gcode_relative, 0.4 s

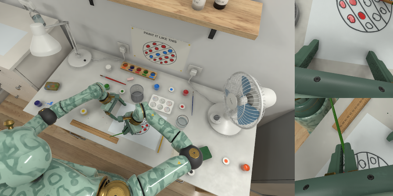R 410 -158 806, -35 41 -84, 75 66 0, 5. L 536 -87 766, -11 -54 -84, -98 20 0, 96. Base. Camera 192 -323 1700, 45 9 -89, 22 -98 1

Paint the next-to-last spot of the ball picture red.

T1 G91 G1 X4.9 Y0.2 Z0.1 A0.0 B0.0 C0.0 S0.4
